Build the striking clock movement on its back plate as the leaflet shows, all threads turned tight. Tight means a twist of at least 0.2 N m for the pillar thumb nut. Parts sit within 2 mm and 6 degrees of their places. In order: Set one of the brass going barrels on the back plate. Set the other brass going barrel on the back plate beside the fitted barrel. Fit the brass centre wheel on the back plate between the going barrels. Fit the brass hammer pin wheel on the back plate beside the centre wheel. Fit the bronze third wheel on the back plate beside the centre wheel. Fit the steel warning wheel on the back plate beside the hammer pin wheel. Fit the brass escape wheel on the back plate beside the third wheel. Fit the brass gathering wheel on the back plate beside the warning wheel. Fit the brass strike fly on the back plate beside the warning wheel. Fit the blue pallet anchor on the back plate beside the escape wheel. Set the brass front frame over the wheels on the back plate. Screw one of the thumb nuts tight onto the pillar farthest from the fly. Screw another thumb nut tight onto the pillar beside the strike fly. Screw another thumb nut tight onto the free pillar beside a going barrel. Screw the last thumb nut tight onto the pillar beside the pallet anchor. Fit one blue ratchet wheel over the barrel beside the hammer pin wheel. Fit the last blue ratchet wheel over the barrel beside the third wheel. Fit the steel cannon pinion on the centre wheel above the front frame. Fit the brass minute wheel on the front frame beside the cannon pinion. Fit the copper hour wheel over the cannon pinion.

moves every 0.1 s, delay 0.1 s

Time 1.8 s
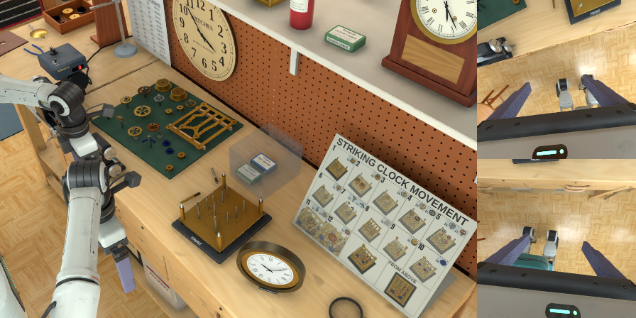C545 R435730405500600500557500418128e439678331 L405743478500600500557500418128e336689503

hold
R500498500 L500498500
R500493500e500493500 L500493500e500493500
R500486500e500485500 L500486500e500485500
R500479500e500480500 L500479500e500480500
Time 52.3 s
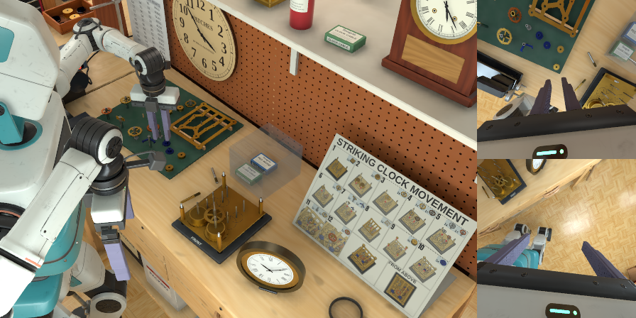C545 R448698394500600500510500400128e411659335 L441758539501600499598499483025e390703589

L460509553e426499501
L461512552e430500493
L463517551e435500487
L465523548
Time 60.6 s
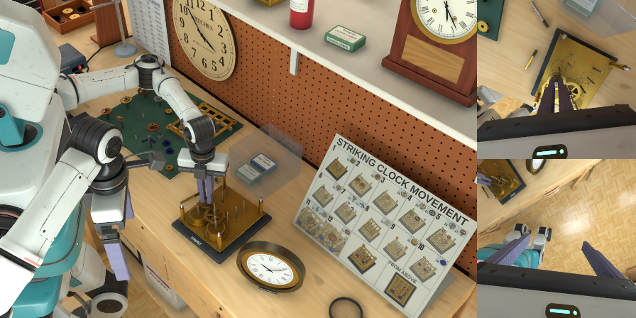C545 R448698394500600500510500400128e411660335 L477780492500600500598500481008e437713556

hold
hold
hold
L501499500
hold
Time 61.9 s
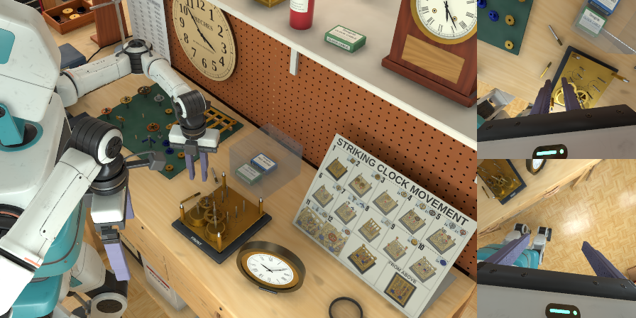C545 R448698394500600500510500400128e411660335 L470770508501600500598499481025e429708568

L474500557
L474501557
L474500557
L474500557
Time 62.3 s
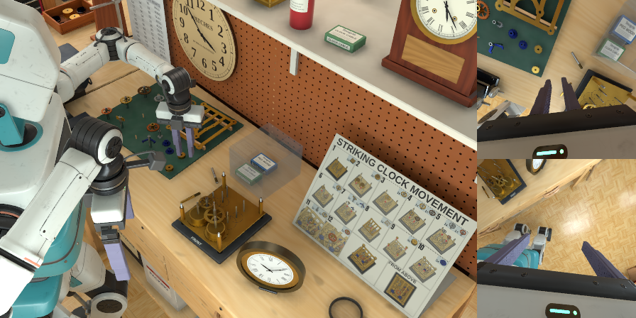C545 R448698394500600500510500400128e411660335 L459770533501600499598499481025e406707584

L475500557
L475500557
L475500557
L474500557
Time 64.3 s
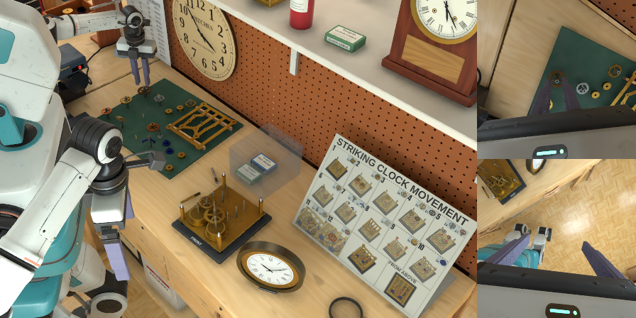C545 R448698394500600500510500400128e411660335 L413781635500600500598500481025e354701589

hold
L501506499
L502512499
L501513499
L500509500
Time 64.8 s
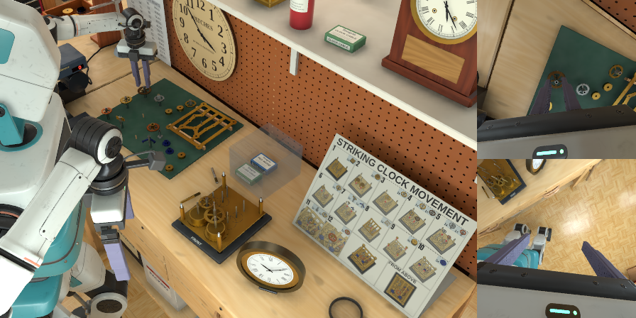C545 R448698394500600500510500400128e411659335 L413783634500600500598500481025e355701589

L500505500
hold
hold
L500500500500500500475
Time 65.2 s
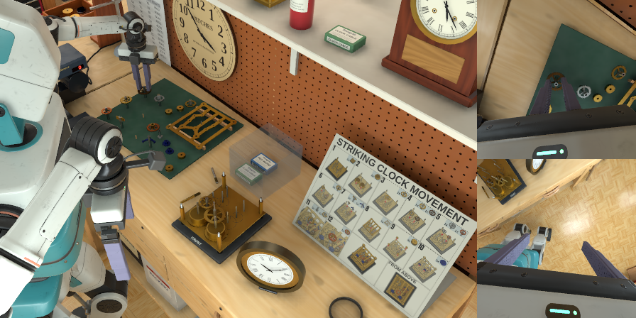C545 R448698394500600500510500400128e411659335 L413786634500600500598500481025e355701589

hold
hold
hold
hold
hold
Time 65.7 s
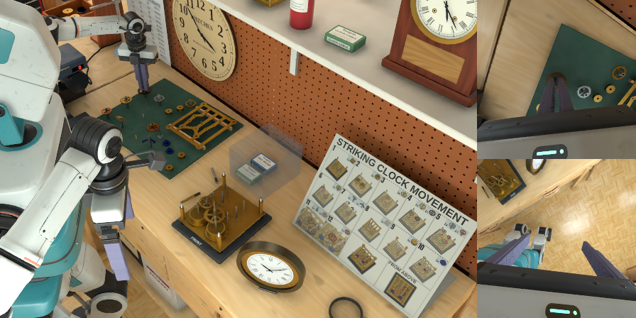C545 R448698394500600500510500400128e411659335 L413786634500600500598500481008e355701589

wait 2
L500488500
L500475500e495503500
L500462499
L502454496
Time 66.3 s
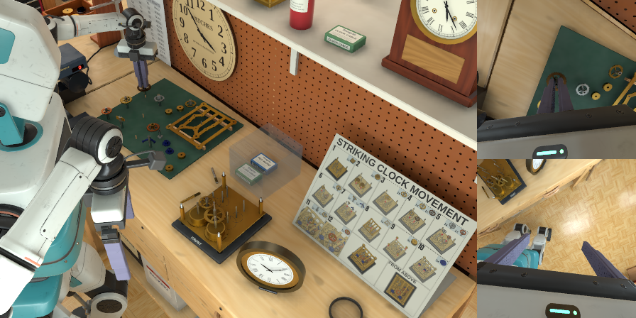C545 R448698394500600500510500400128e411660335 L413781634500600500598500481008e354701589

L508451485
L515453471
L521463458
L526474449
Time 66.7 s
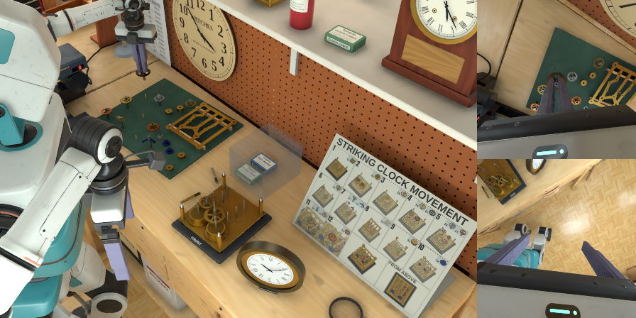C545 R448698394500600500510500400128e411660335 L416761628501600501598500481008e352701588

L529483444
L529489442
L529494442
L530497441
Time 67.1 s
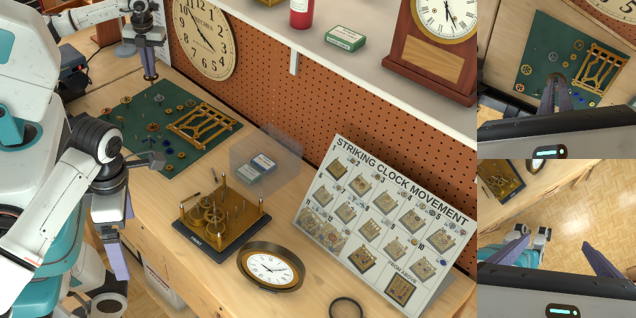C545 R448698394500600500510500400128e411660335 L428752605500600501598500481008e356701589

L530499441
L530500441499501500500
L530500441
L529500442e545502499
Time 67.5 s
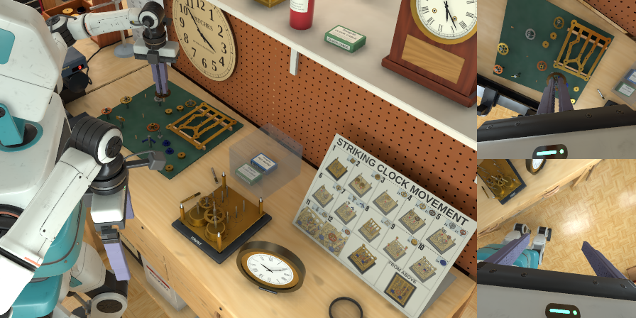C545 R448698394500600500510500400128e411660335 L441751580500600501598500481008e369702591

Re500498500 L529500442e547500495
L529500442e551500492
L529500443e553501488
L529500443e553500483
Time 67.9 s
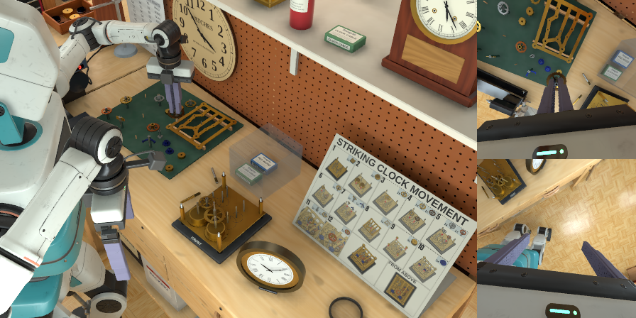C545 R448698394500600500510500400128e411659335 L454751555500600501598501480008e390703589

Re500500501 L530500443e553499477
L530500443e552499472
L529500442e549497468
L528500442499501499500e545490465
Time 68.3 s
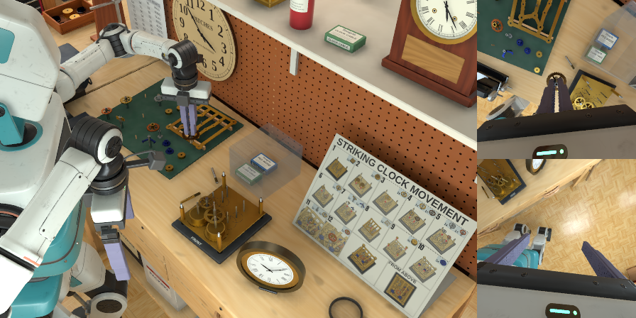C545 R448698394500600500510500400128e411659335 L467751530499600501598501480008e414703579

L529499443e541488462
L529500443e538491458
L529501443
L529500444
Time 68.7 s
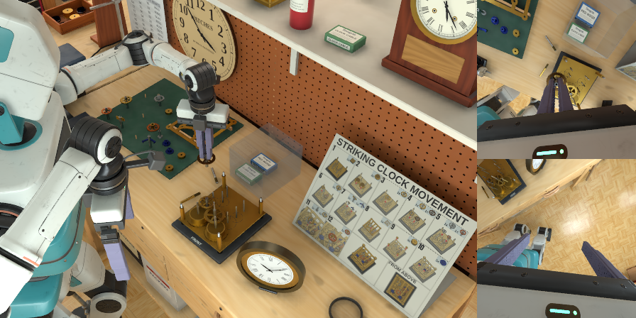C545 R448698394500600500510500400128e411659335 L479751505499600500598501480008e433698562

L527505448
L523513455
L514525474
L505534492
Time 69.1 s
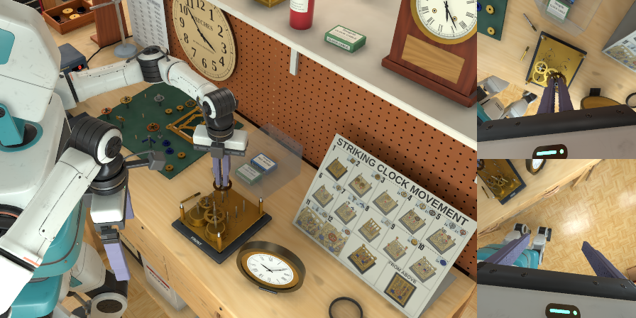C545 R448698394500600500510500400128e411659335 L490753482499600500598501480008e446698541

L501531502
L500521502
L500510500
L500503500
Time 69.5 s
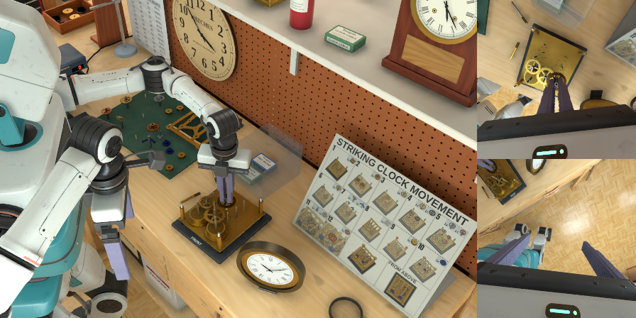C545 R448698394500600500510500400128e411659335 L492765480500600500598500480008e446704540

hold
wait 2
L500500501
L501501501
L500504500
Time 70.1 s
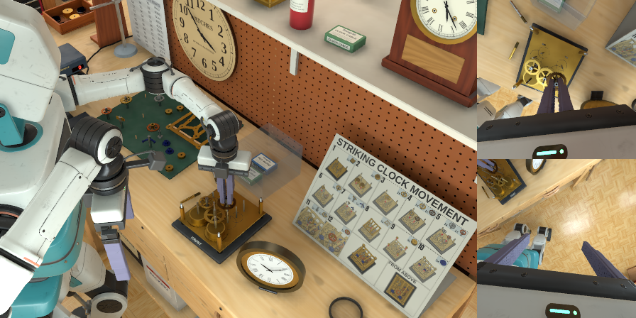C545 R448698394500600500510500400128e411659335 L492766480500600500598500480008e446705540

L500505500
L500506500
L500505500
L500505500
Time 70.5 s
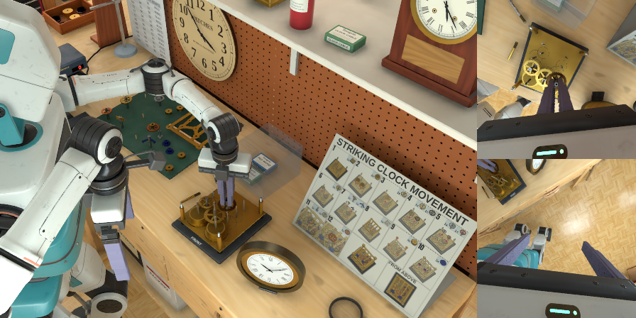C545 R448698394500600500510500400128e411659335 L492769480500600500598500480008e446706540

L500505500
L500506500
L500506500
L500506500
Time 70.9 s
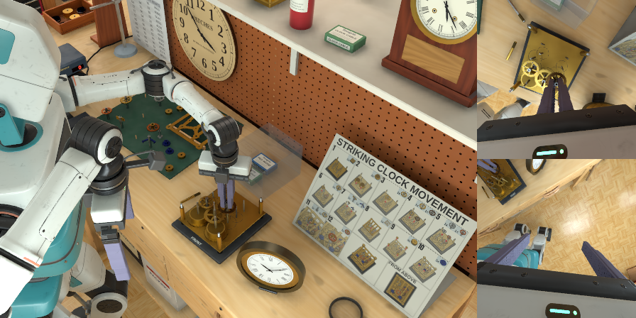C545 R448698394500600500510500400128e411659335 L492771480500600500598500480008e446707540

L500505500
L500505500
L500506500
L500506500
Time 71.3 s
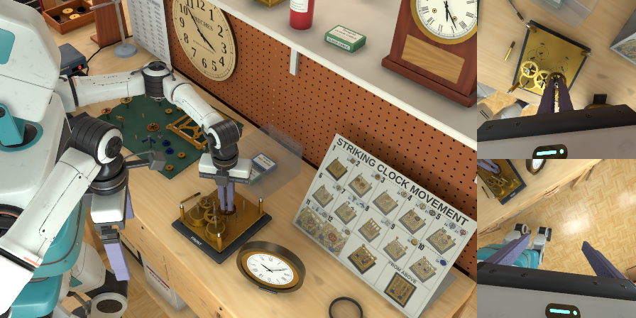C545 R448698394500600500510500400128e411659335 L492774480500600500598500480008e446708540

L500505500
L500505500
L500506500
L500506500
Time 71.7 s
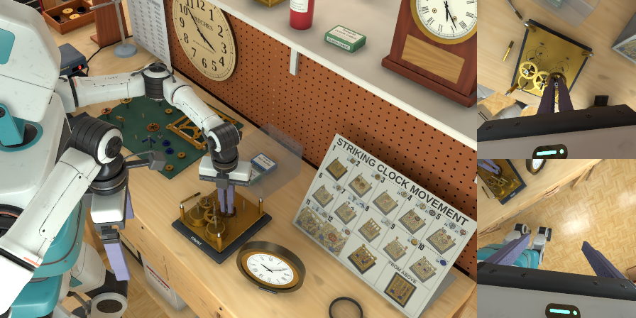C545 R448698394500600500510500400128e411659335 L492776480500600500598500480008e446709540

L500506500
L500505500
L500505500
L500505500
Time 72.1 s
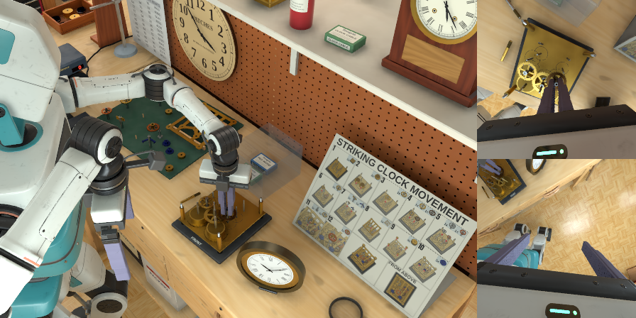C545 R448698394500600500510500400128e411659335 L492779480500600500598500480008e446710540

L500505500
L500503500
hold
hold
L500501500500500500510
